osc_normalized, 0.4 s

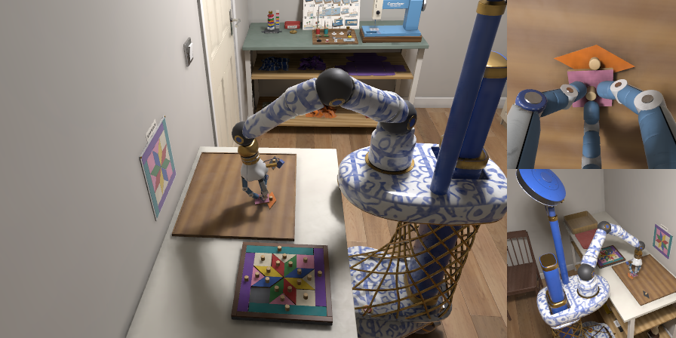R 492 93 836, -17 -3 -98, 43 90 -10, 15, tips 0 -15 147, 13 8 147, -14 8 147. Base. Camera 377 1150 1717, 10 -80 -59, -99 -9 -5

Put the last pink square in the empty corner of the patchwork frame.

[0.001, 0.001, -0.017, 0.000, 0.000, 0.000, 1.00, 0.000, 0.011, -0.005, -0.019, -0.010, -0.004, 0.007, -0.004, -0.004, 0.000, 0.000, 0.000]
